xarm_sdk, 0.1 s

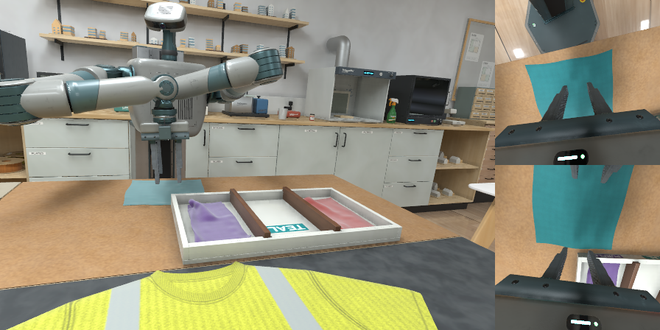R 479 -129 79, 3 5 -100, 30 95 6, 50. L 316 -76 63, 3 7 -100, 29 95 8, 48. Base. Camera 1335 -382 343, -83 51 -23, 51 86 6
right.set_servo_cartesian([478.5, -128.7, 79.3, 176.5, 0.5, 162.6])
right.set_gripper_position(335)
left.set_servo_cartesian([315.7, -76.3, 63.0, 175.7, 0.2, 162.9])
left.set_gripper_position(321)
base.move(0.0, 0.0, 0.0)

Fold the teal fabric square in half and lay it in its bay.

right.set_servo_cartesian([447.6, -126.2, 59.4, 180.1, 0.0, 162.1])
left.set_servo_cartesian([280.2, -71.8, 57.3, 179.9, -0.3, 162.4])
base.move(0.1, -0.1, 0.0)
